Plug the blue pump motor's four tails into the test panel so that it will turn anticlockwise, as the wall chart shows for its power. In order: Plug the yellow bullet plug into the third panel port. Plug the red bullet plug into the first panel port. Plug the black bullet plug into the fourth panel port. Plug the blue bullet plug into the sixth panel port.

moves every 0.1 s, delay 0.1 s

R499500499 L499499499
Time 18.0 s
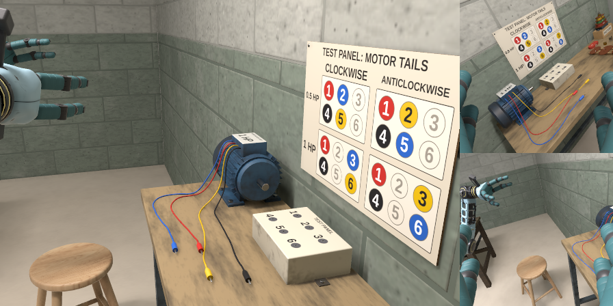C518 R434521393487507599597522511112t519434631i519566631m481566631r481434631e434591322 L379524512594507466467542416112t519566631i519434631m481434631r481566631e297587511

B502502496
B508509487
B517518474
B526527462
B534534451
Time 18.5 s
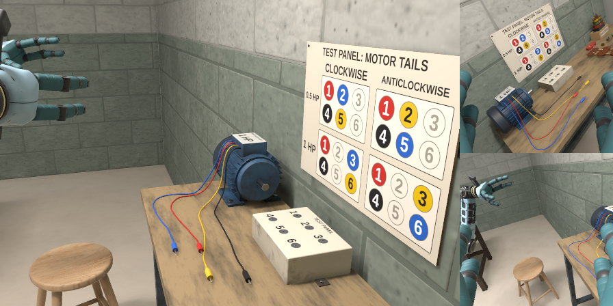C518 R435521394493507600598522505112t519434631i519566631m481566631r481434631e431591324 L388523517591507460461543418112t519566631i519434631m481434631r481566631e308587522

B541539442
B545543435
B548545431
B548546430
B547545432
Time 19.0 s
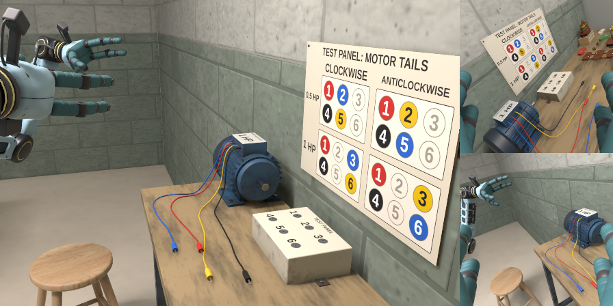C518 R443521401517507598596522482112t519434631i519566631m481566631r481434631e422591333 L426523532580507440443542429112t519566631i519434631m481434631r481566631e348587555

B544542436
L498499498 B539538443
B532532452
B525525463
B516516476
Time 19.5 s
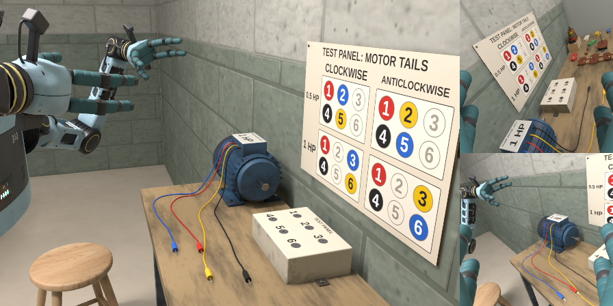C518 R451521406535507593591522464112t519434631i519566631m481566631r481434631e417591343 L459524537567507426431542442112t519566631i519434631m481434631r481566631e387587574

B507508489
hold
hold
hold
hold
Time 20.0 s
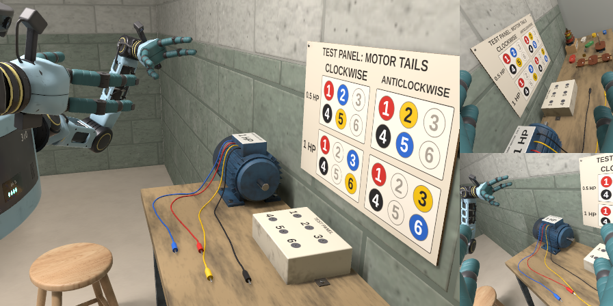C518 R451521405537507593590522462112t519434631i519566631m481566631r481434631e416591344 L462523537565507424430542443112t519566631i519434631m481434631r481566631e391587576

hold
hold
hold
hold
hold
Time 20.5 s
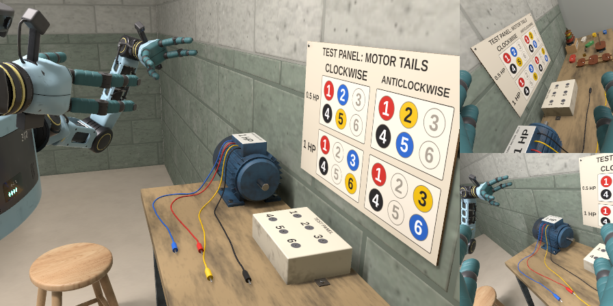C518 R451521406537507593590522462112t519434631i519566631m481566631r481434631e416591344 L462524537565507425430542443112t519566631i519434631m481434631r481566631e391587576

hold
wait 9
R502506501497499500500t500511500i500490500m500490500r500510500
R506514502493497499500t500512500i500488500m500488500r500512500
R512524503489495499500t500511500i500489500m500489500r500511500
R516532504485494498500t500510499i500490499m500490499r500510499
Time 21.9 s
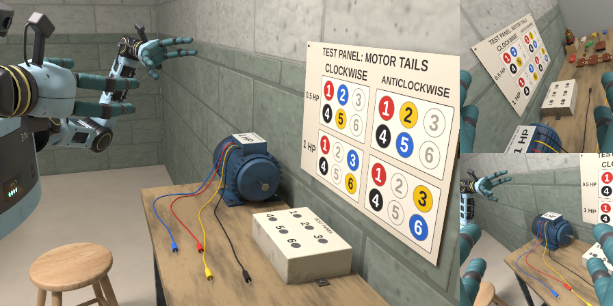C518 R453525406535513593591519463094t519446631i519555632m481555632r481445632e417591344 L462524537565507425430542443112t519566631i519434631m481434631r481566631e391587576

R519539505481493498500t500511499i500489500m500489500r500511500
R521543506479492498500t500511494i500489496m500489496r500511496
R522545506478492498500t500514486i500489489m500489489r500511489
R523545506478492498500t500516483i500485484m500485484r500515484
R522545506478492498500t500513486i500485484m500485484r500515484
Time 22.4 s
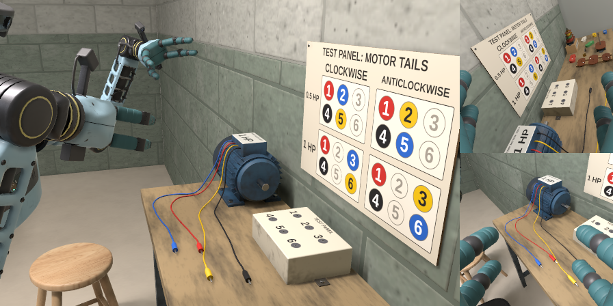C518 R462543409525537589595506471057t519466619i519539623m481539623r481461623e417590344 L462524537565507425430542443112t519566631i519434631m481434631r481566631e391587576

R523545506478492498500t500509490i500488487m500488487r500512487
R522545507478492498500t500508495i500491491m500491491r500509491
R522546507478492498500t500509497i500492495m500492495r500508495
R522546507478492498500t500503499i500491498m500491498r500509498
R522545507477492498500t500504499i500497499m500497499r500503499e514490506
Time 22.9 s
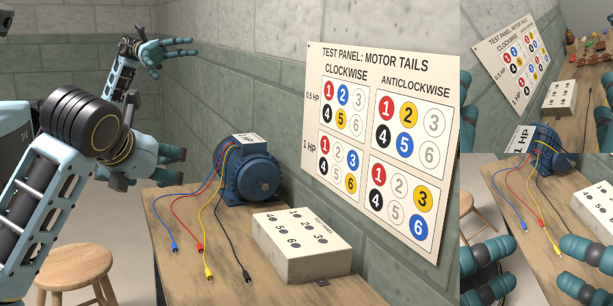C518 R472563412516563576598496483027t519480609i519523610m481523610r481477610e421587345 L462524537565507425430542443112t519566631i519434631m481434631r481566631e391587576

R523545507477492498500i500498499m500498499r500502499e514488505
R523545507478492498500t500506497i500494496m500494496r500506496e515490508
R523545507478492497500t500501499i500496498m500496498r500504498e516492510
R522545508479492497500t500504498i500491496m500491496r500509496e515491510
R521542507479493497500t500498502i500501502m500501502r500499502e515492511
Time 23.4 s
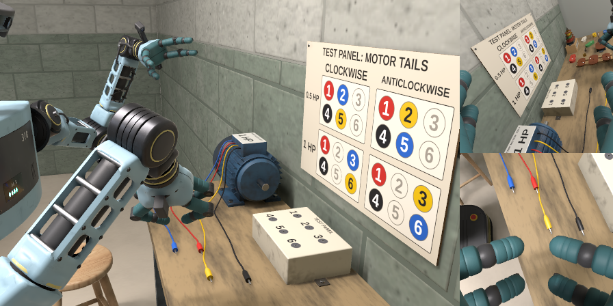C518 R481582414509583554599490498017t519483607i519516607m481516607r481484607e427583349 L462524537565507425430542443112t519566631i519434631m481434631r481566631e391587576

R519538506481494497500i500502502m500502502r500498502
R514530505485495498500t500498502
R510521504489496498500
R505512502
hold
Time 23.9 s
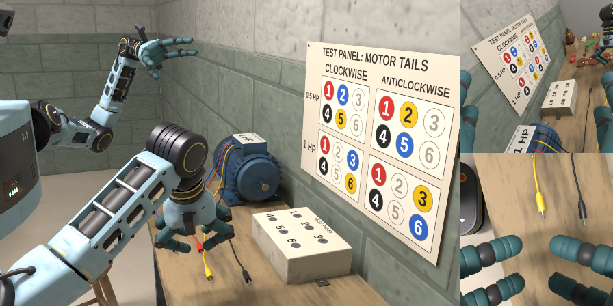C518 R487595416508593537599488508020t519482609i519518609m481518609r481482609e432582353 L462524537565507425430542443112t519566631i519434631m481434631r481566631e391587576

R500501500
hold
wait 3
R498499499
hold
hold
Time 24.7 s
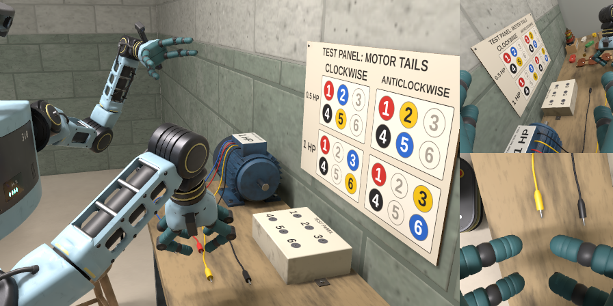C518 R488595416509593537599488508020t519482609i519518609m481518609r481482609e432582353 L462524537565507425430542443112t519566631i519434631m481434631r481566631e391587576

hold
R500504505497499500500e504496503
R500511512494498501500e509492507
R501519522490496502500
R501526529487494502500
R502532536484492502500e524493532
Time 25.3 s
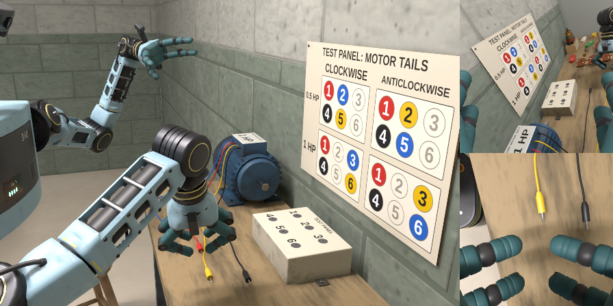C518 R488599421506595530599490511020t519482609i519518609m481518609r481482609e436580358 L462524537565507425430542443112t519566631i519434631m481434631r481566631e391587576

R502536539482492502500e526492539
R501537539482492502500e524492541
R501537535483493502500e521492541
R501536525488495501500e514496531
R500533516492497500500
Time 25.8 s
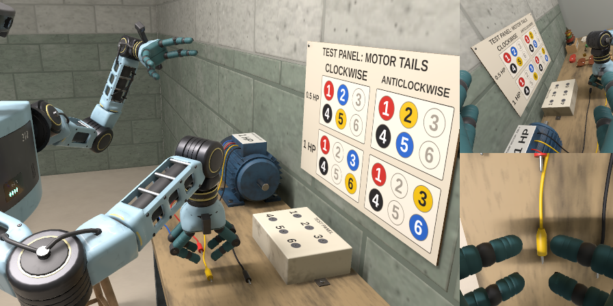C518 R489615436500600506597499524020t519482609i519518609m481518609r481482609e445577373 L462524537565507425430542443112t519566631i519434631m481434631r481566631e391587576

R500527506
R499520502
hold
R499505500
hold
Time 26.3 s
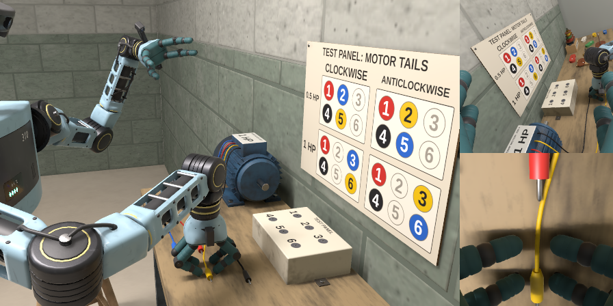C518 R489623438500600501597500526019t519482609i519518609m481518608r481482608e446579376 L462523537565507425430542443112t519566631i519434631m481434631r481566631e391587576

Rm500500501
Rt500499501i500500501r500499501
hold
Rt500504501i500496501m500496501r500504501
hold
Rt500504501i500495501m500496501r500504501
Rt500504501i500495501m500496501r500504501
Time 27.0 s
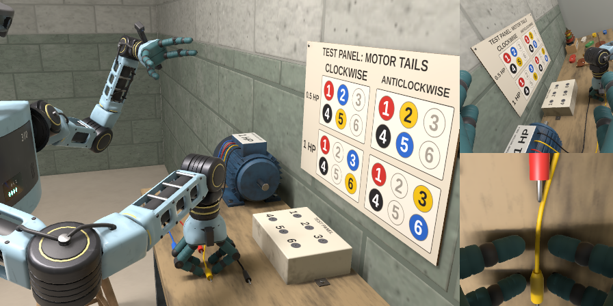C518 R489623439501600501597499526013t519486609i519515609m481515608r481485608e446579376 L462524537565507425430542443112t519566631i519434631m481434631r481566631e391587576

Rt500504501i500495501m500496501r500504501
Rt500505501i500495501m500496501r500504501
Rt500505500i500495500m500501500r500499500
Rt500505500i500495500m500501500r500499500
Rt500505500i500495500
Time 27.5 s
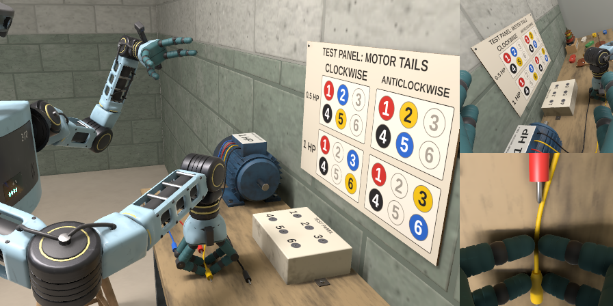C518 R489623439501600501597499526000t519493609i519508609m481512609r481488608e446579376 L462524537565507425430542443112t519566631i519434631m481434631r481566631e391587576

Rt500505500r500499501
R499504498500500501500t500502499i500496498m500496499r500503499
Rt500507494i500489491m500488492r500511492
Rt500511490i500483484m500482486r500518486
Rt500512489i500482483m500482485r500518485
